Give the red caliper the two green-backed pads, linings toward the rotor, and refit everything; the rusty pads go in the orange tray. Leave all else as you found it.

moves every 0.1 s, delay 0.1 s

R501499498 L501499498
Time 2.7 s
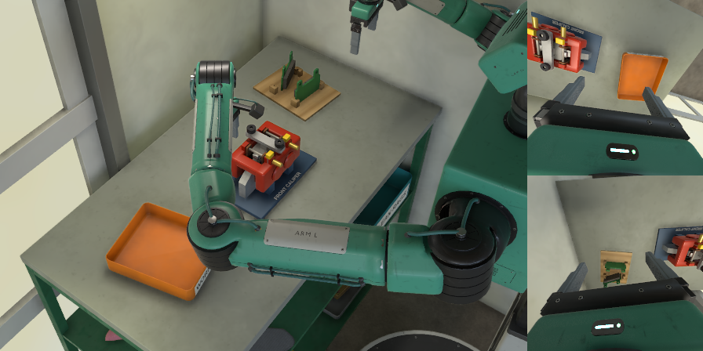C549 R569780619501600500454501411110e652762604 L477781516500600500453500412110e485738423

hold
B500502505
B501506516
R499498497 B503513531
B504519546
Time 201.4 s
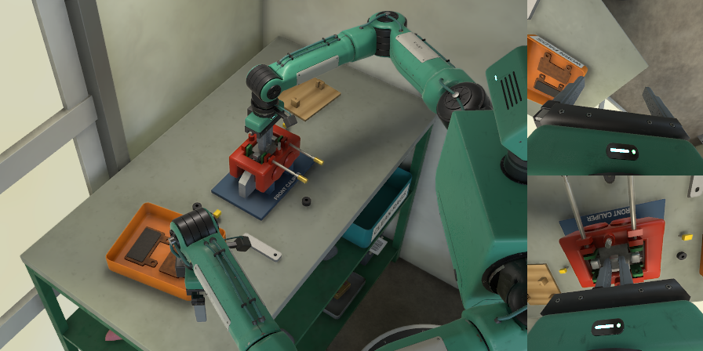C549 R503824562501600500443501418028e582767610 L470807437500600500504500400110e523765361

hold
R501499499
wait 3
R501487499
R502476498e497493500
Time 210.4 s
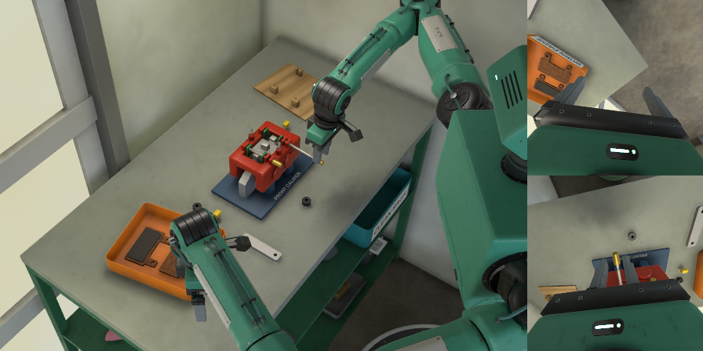C549 R539820549495600505443501418028e603754616 L470807437500600500504500400110e523764361

hold
R501505499
R501511498
R501513498
R500511498
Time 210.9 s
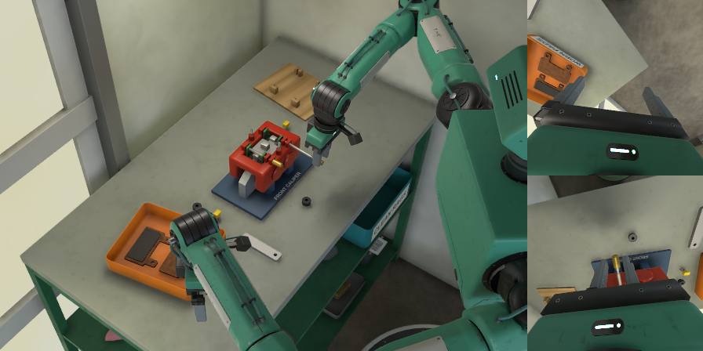C549 R539824549496600504443501418028e602755616 L470807437500600500504500400110e523764361

R501506498
hold
R501499499
R501499500500500500472
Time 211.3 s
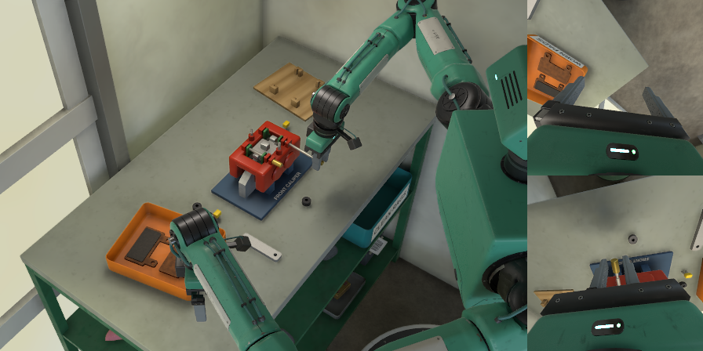C549 R539826548495600505443501418028e601756616 L470807437500600500504500400110e523764361

hold
R501499499
hold
hold
hold
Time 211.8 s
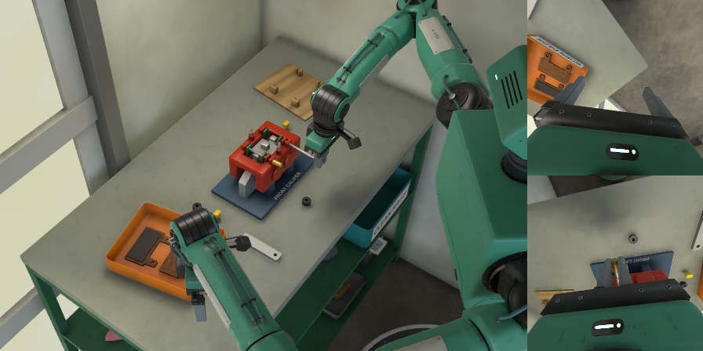C549 R539826549496600505443501418011e601756616 L470807437500600500504500400110e523764361

R501496499499499498500
R501494500497499496500
R498494502497500496500
R495496504498500497500
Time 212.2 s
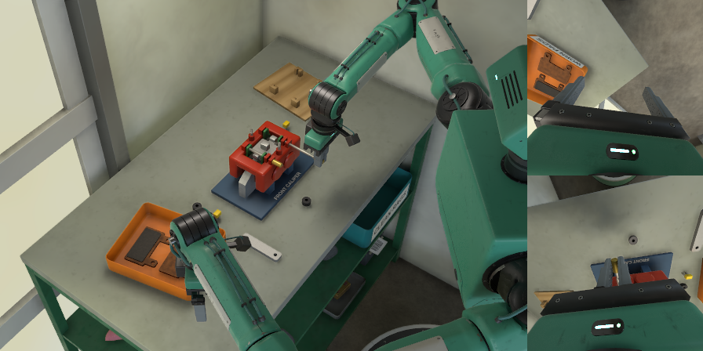C549 R539824549500600501443501418011e601756616 L470807437500600500504500400110e523764361

R492497506
R489498508
R487499509
R485499510
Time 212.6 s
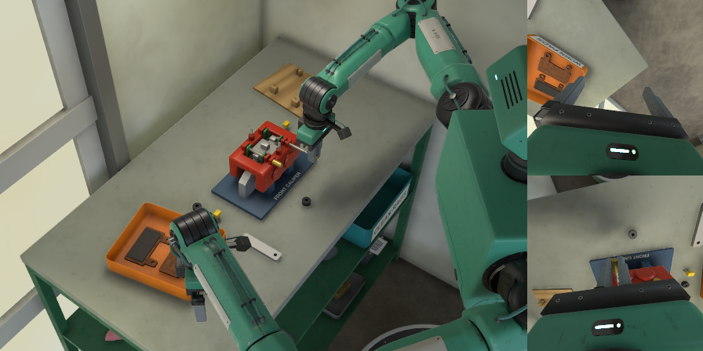C549 R535824552502600500443501418011e600756615 L470807437500600500504500400110e523764361

R485498510
R486498510
R488499509
R490499507
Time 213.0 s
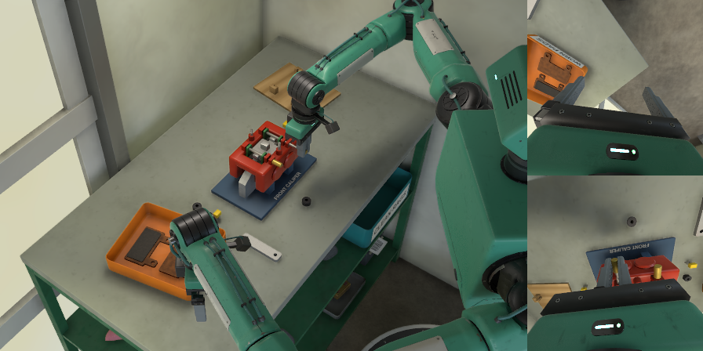C549 R527824557502600500443501418011e598758615 L470807437500600500504500400110e523764361

R491498506
R492498505
R494499504
R496499503
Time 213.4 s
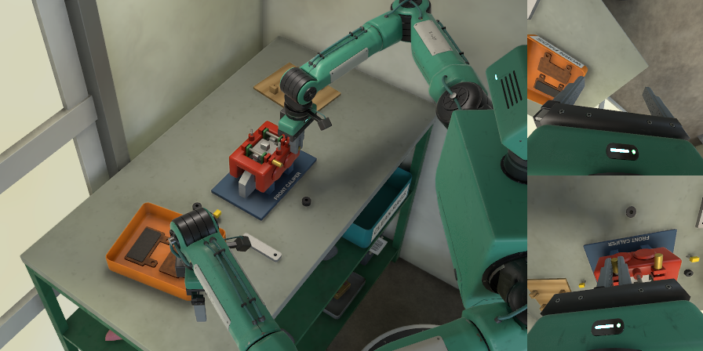C549 R524824560502600500443501418011e597758615 L470807437500600500504500400110e523764361

R498499501
hold
hold
hold
hold
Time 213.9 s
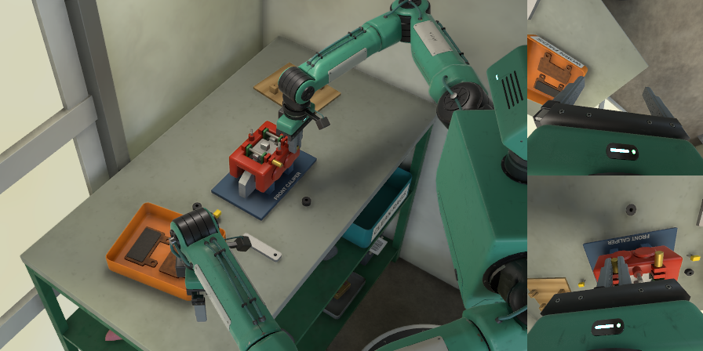C549 R523824560502600500443501418011e596759615 L470807437500600500504500400110e523764361

R499499501500500501517
hold
hold
hold
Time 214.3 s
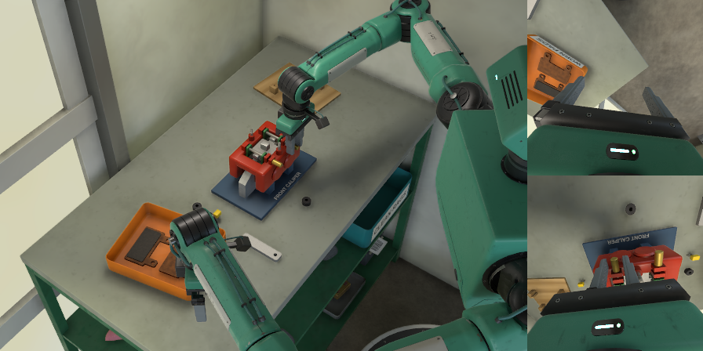C549 R523824560501600500443501418028e597759615 L470807437500600500504500400110e523764361

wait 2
R500487500
R500477501501500500507
R501478505
R500485513
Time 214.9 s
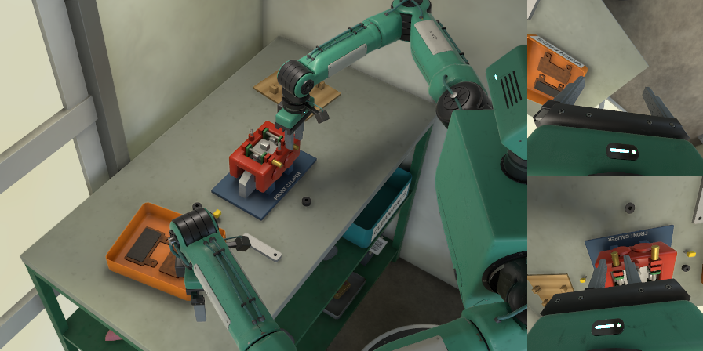C549 R522818561501600500443501418035e597758615 L470807437500600500504500400110e523764361

R499492530
R497497546
R497500552
R497502551
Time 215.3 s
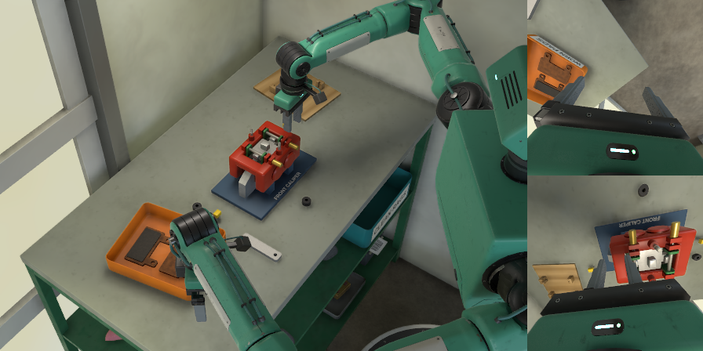C549 R521816579502600500443501418035e605752616 L470807437500600500504500400110e523764361

R497508546
R497516542
R497526536
R498534530
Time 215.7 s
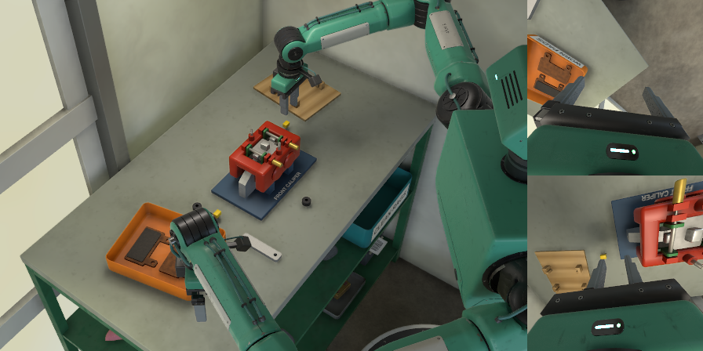C549 R519823598502600500443501418035e608750616 L470807437500600500504500400110e523764361

R499539526
R499538522
R500529516501500501500
R500518510
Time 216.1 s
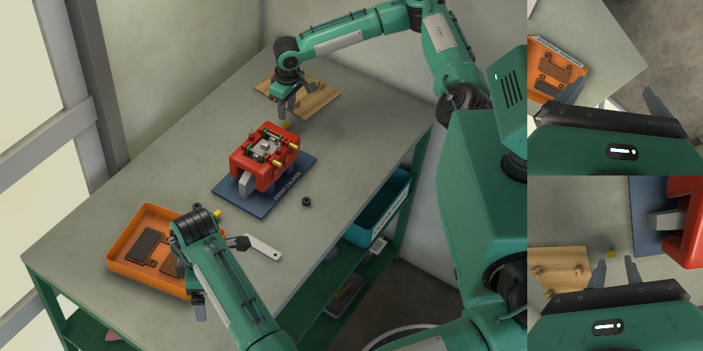C549 R518838608502600500443501418035e606752616 L470807437500600500504500400110e523764361

R501507504
hold
hold
hold
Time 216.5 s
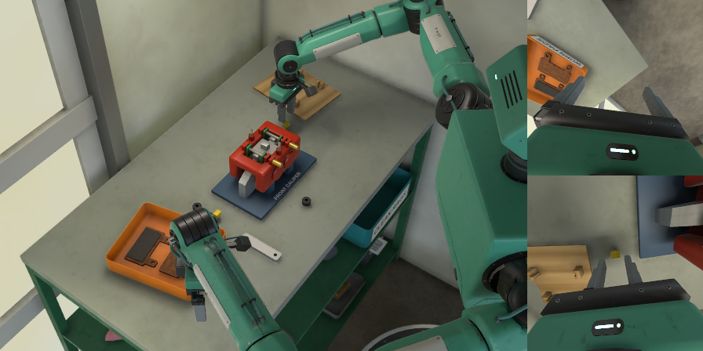C549 R518841609501600501443501418035e605753616 L470807437500600500504500400110e523764361

hold
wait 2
R501504499
R501510499
R501515498
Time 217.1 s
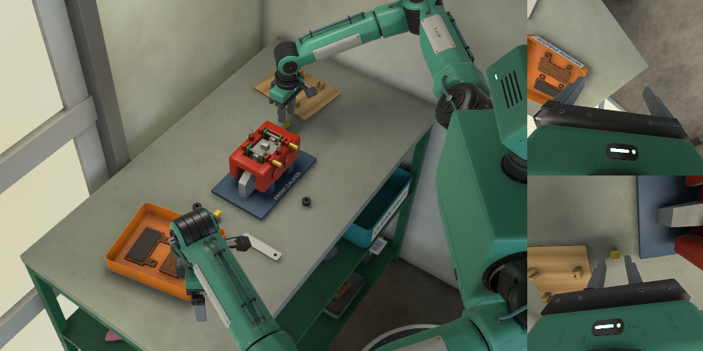C549 R518843609501600501443501418035e604754616 L470807437500600500504500400110e523764361

R500515499500501500500
R501512499
R501508498
hold
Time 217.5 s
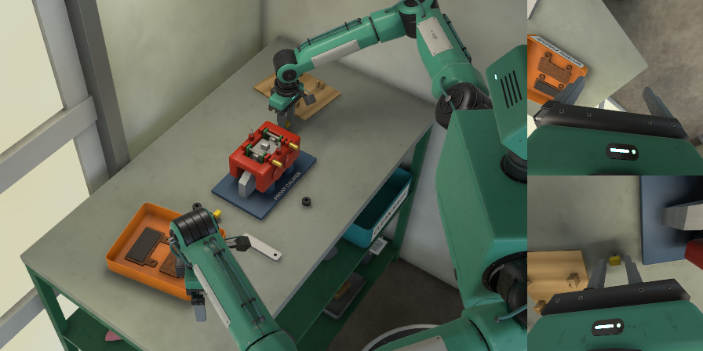C549 R518849609501600500442501418035e602757616 L470807437500600500504500400110e523764361

hold
R501498500500500500465
hold
hold
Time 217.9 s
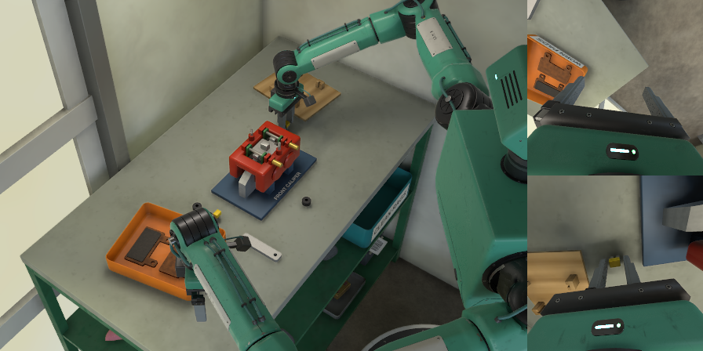C549 R518850609502600500442501418019e602757616 L470807437500600500504500400110e523764361

hold
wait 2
R501490499
R501480499
R501466497
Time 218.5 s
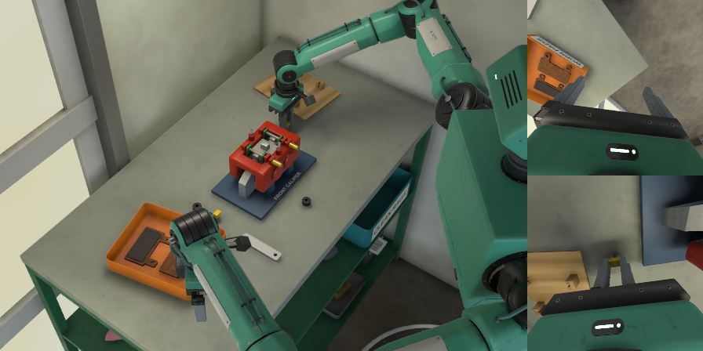C549 R518847609501600500442501418019e603755616 L470807437500600500504500400110e523764361

R501456492
R501452486
R501453480
R501455477
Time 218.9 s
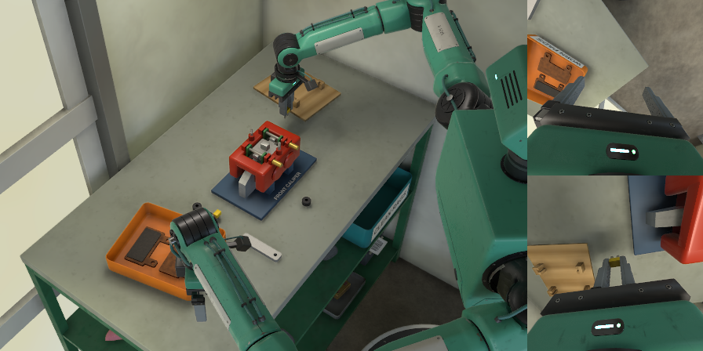C549 R518831606501600501443501418019e607751616 L470807437500600500504500400110e523764361

R501457474
R500465469
R500475464
R499486457
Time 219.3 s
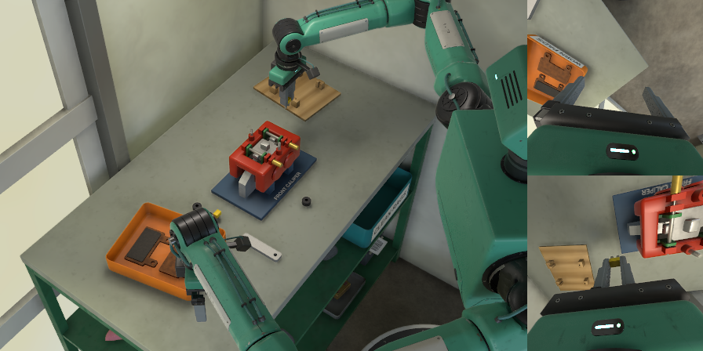C549 R518814595501600501443501418019e607749616 L470807437500600500504500400110e523764361

R499495452
R500499450e478514497 Le499500501
R500500453499499500500
R500499464
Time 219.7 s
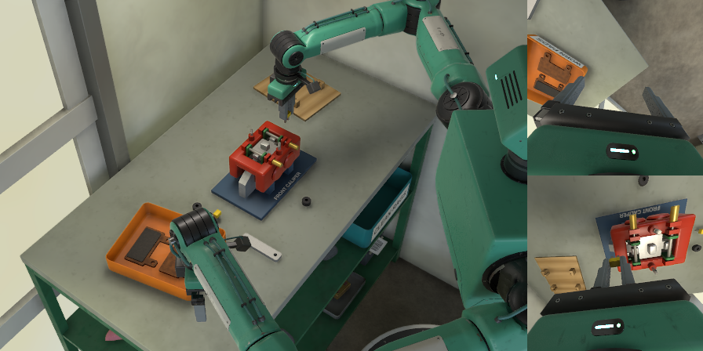C549 R517810573501600501443502418019e598756615 L470807437500600500504500400110e523764361

R501500476
R501499488
R501499496
hold
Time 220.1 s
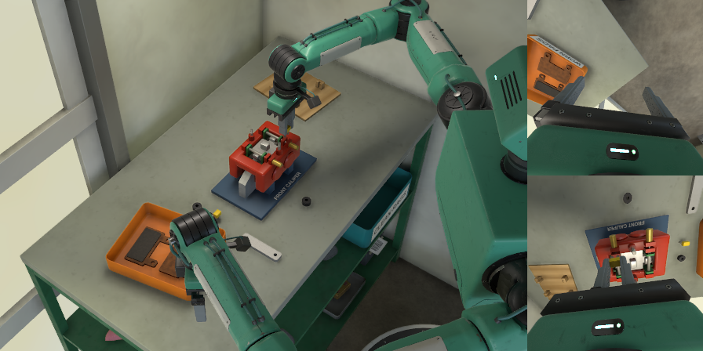C549 R517811564502600500443501418019e595758614 L470807437500600500504500400110e523764361

hold
R501499499
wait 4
R502504498501500501500
R503509498
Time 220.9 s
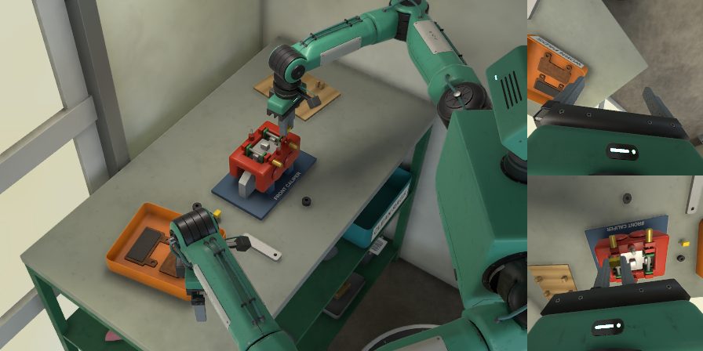C549 R517811564501600500443501418019e594758614 L470807437500600500504500400110e523764361

R502507498501501501500
R501503499
R500501500
R500501500
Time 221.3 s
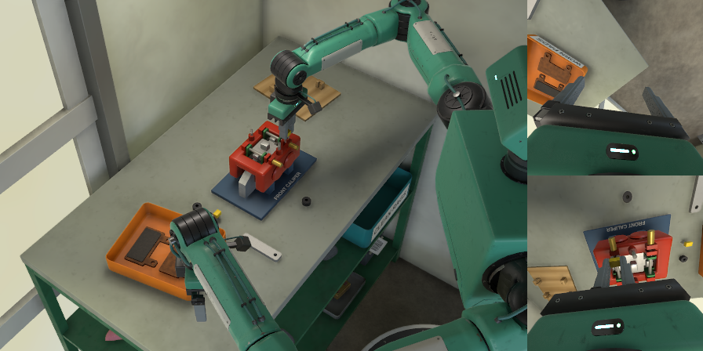C549 R517814564500600501442501418019e595758614 L470807437500600500504500400110e523764361

R500501500
R501501499
R502500498
R503500498
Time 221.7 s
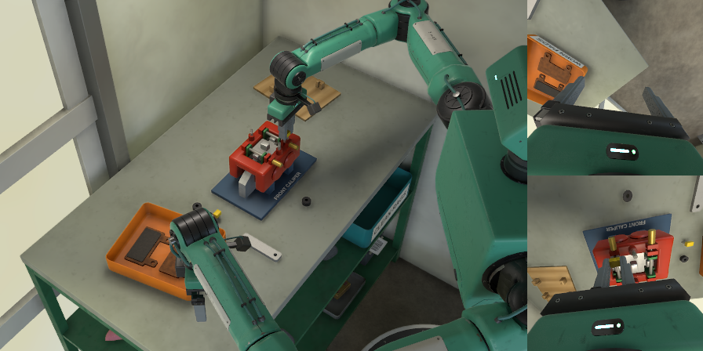C549 R517815564500600501443501418019e595758614 L470807437500600500504500400110e523764361

R502501499
R501502500
hold
R501500499
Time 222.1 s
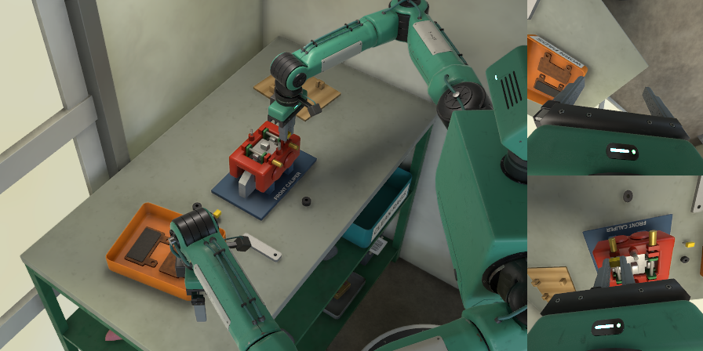C549 R517816564500600501443501418019e595758614 L470807437500600500504500400110e523764361

hold
hold
R501501499
R501504499
R501507499
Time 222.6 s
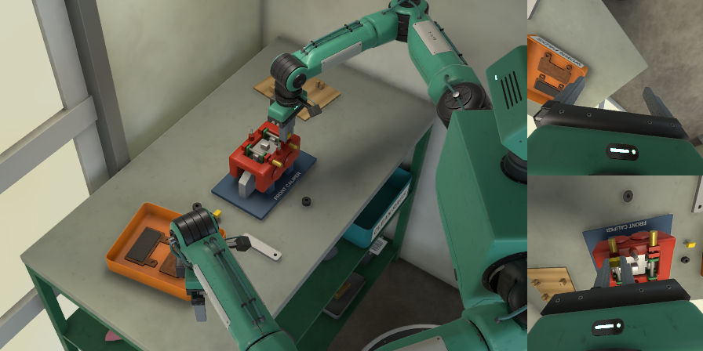C549 R517817564500600501443501418019e595759614 L470807437500600500504500400110e523764361

R501508499
R501507499
R501509499
R501512499
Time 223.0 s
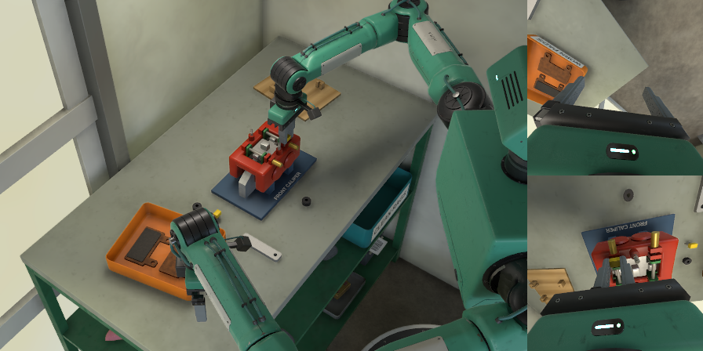C549 R517819564500600502442501418019e595759614 L470807437500600500504500400110e523764361

R501514499
hold
hold
hold
hold
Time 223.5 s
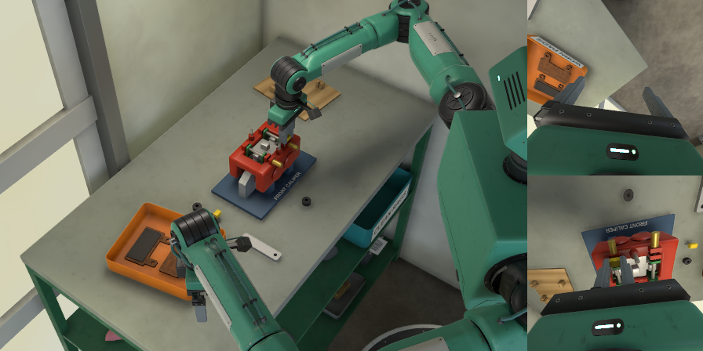C549 R517819564500600502443501418019e594759614 L470807437500600500504500400110e523764362

R501510499
R501506499
R501502499
R501498499
hold
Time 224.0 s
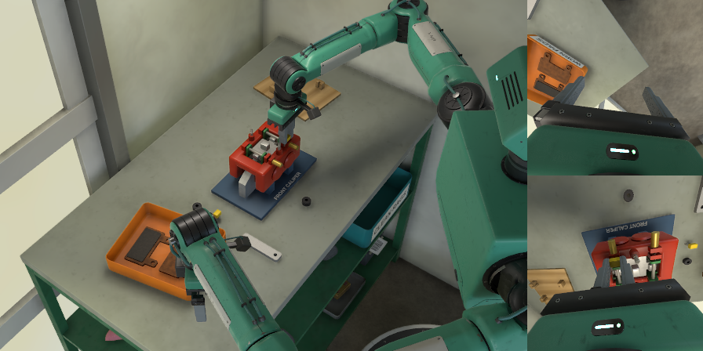C549 R517819564501600501443501418019e595759614 L470808437500600500504500400110e523764361

R501497499
hold
hold
R501497499500500501516
hold
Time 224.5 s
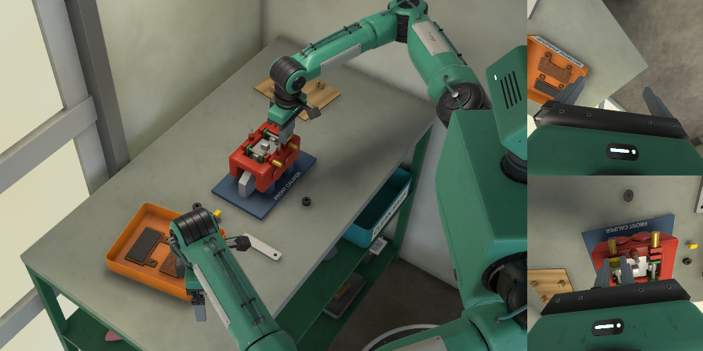C549 R517818564500600501443501418032e595759614 L470807437500600500504500400110e523764361

hold
hold
hold
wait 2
R502488499
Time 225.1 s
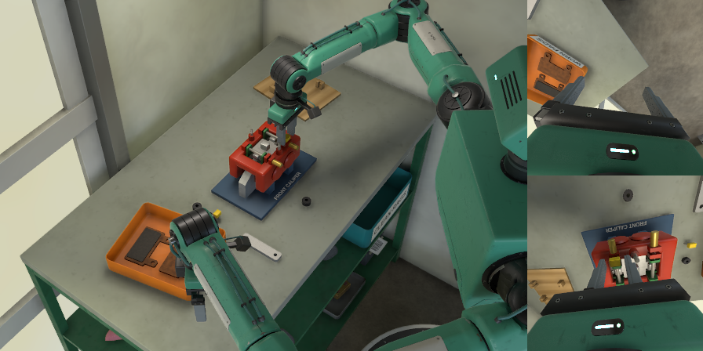C549 R517818564500600501443501418035e595759614 L470807437500600500504500400110e523764361

R501478498
R498479496
R493485491
R481492481
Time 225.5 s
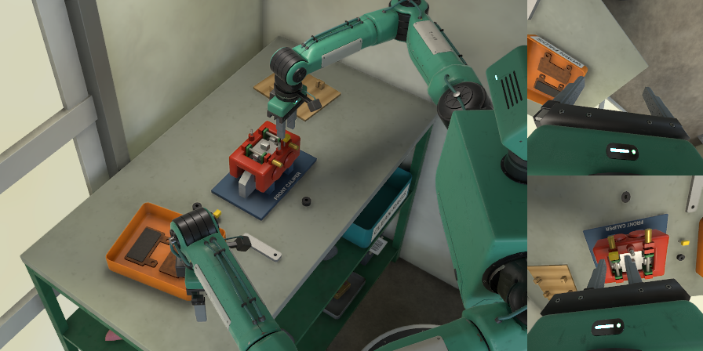C549 R517811563500600501443501418035e594758614 L470807437500600500504500400110e523764361

R470497472
R464499467e449522480
R464499466e450518477
R466500466e453516475
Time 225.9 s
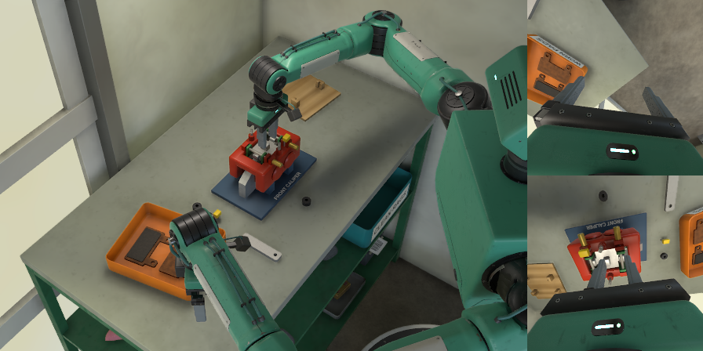C549 R501810550500600501443501418035e573768606 L470808437500600500504500400110e523764361

R467501467e455513473
R469507470
R472514473
R476523477500500500500
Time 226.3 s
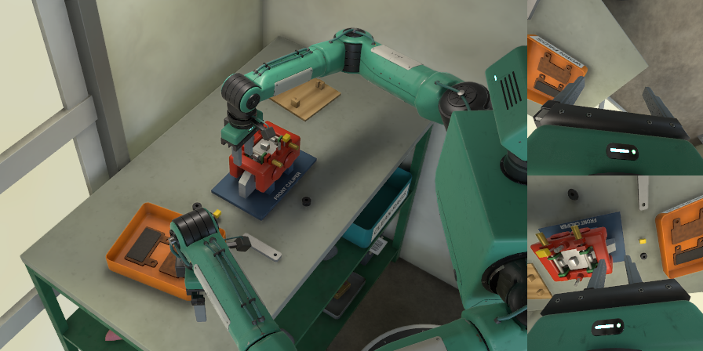C549 R487814537500600501442501418035e556773596 L470807437500600500504500400110e523764361

R480530480
R482535482
R484537484
R485537485
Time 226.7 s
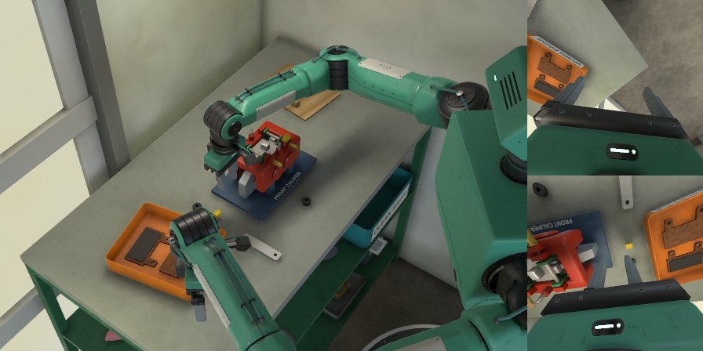C549 R479827530501600501443501418035e550779589 L470807437500600500504500400110e523764361

R486534486
R490525489
R494515493
R498505497501500501500
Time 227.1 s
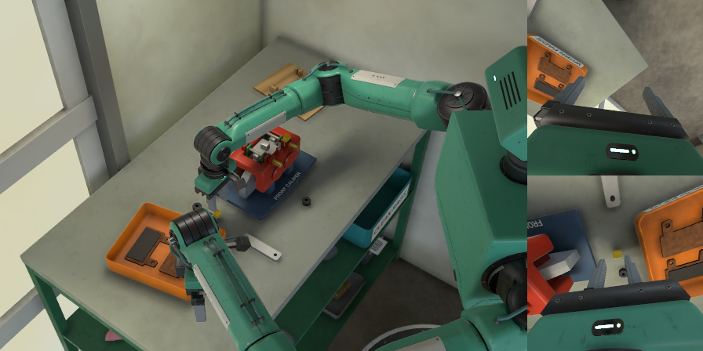C549 R473840525501600501443501418035e546785582 L470807437500600500504500400110e523764361

R500500498
hold
hold
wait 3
R501504499
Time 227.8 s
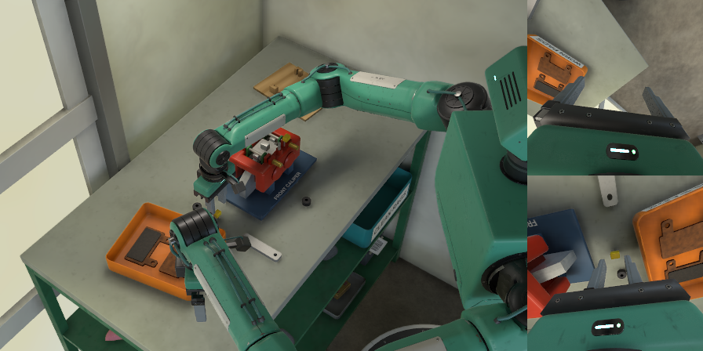C549 R472841524500600502443501418035e545786581 L470807437500600500504500400110e523764361

R501510499e498502497
R501515499e499503497
R501515500
R501512500
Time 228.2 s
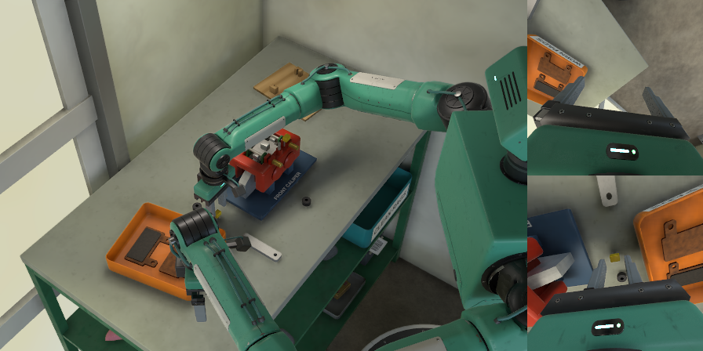C549 R472846524500600502443501418035e546787580 L470807437500600500504500400110e523764361

R501508500
hold
R501500499
R501499499500500500465
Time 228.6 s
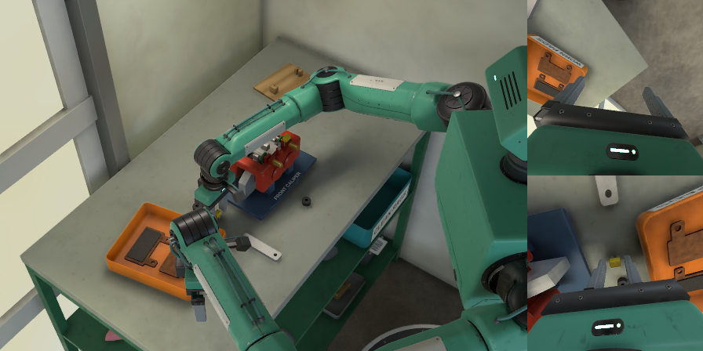C549 R472850525500600502443501418035e546788580 L470807437500600500504500400110e523764361

hold
hold
hold
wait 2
R501490499
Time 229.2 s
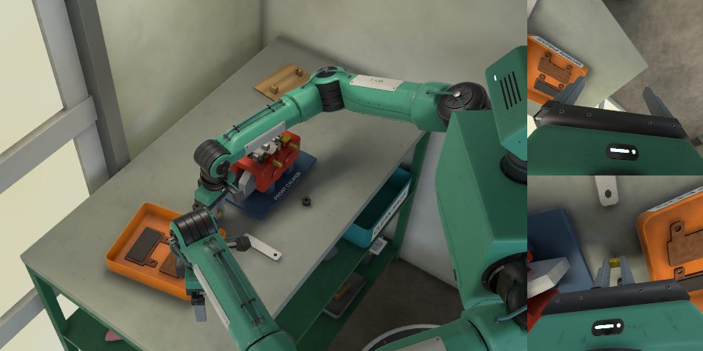C549 R472850524500600501443501418019e546789580 L470807437500600500504500400110e523764361

R501480500
R502468501
R505459502
R511454505
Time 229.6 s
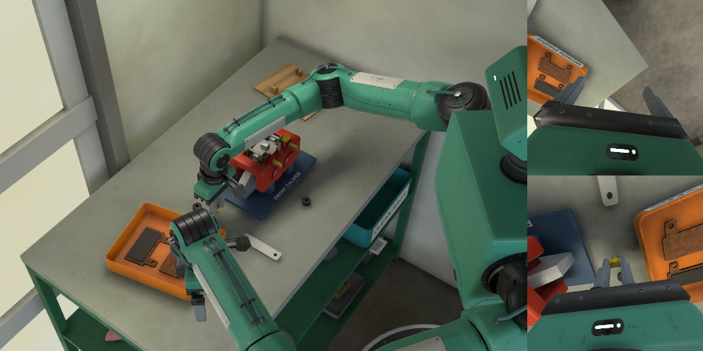C549 R473840525500600502443501418019e546784582 L470807437500600500504500400110e523764361

R515454509
R518454511e506480514
R519456511
R522463513
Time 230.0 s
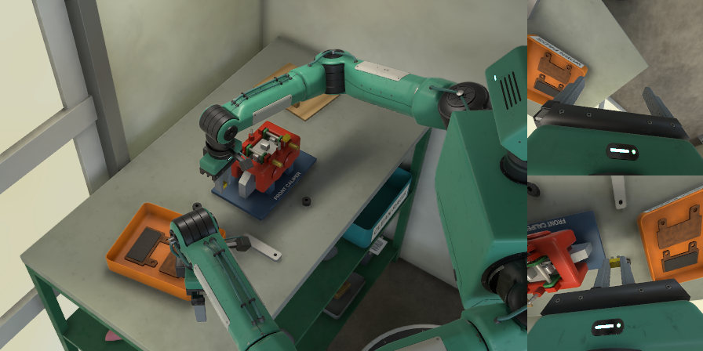C549 R478822528500600502443501418019e548778587 L470807437500600500504500400110e523764361

R527473517
R533484522
R537493525
R539498526
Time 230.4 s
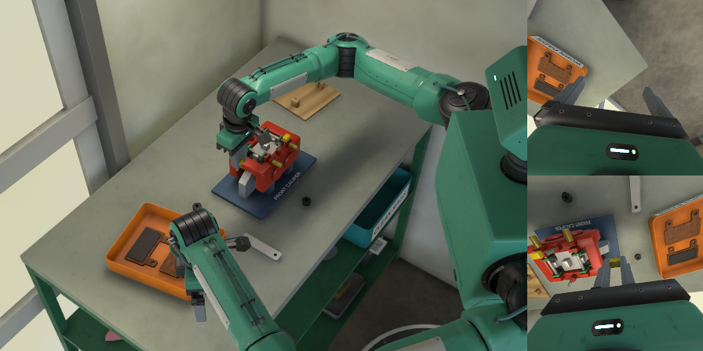C549 R489810536500600502443501418019e557772596 L470807437500600500504500400110e523764361

R538501525
R529500519
R519500512
R509500505
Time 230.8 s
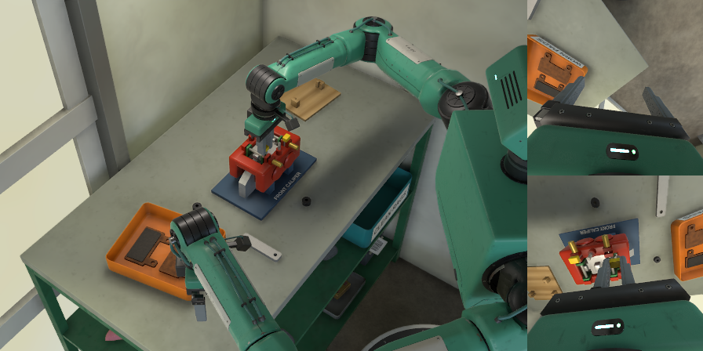C549 R505810547500600502443501418019e573768606 L470807437500600500504500400110e523764361

hold
hold
hold
hold
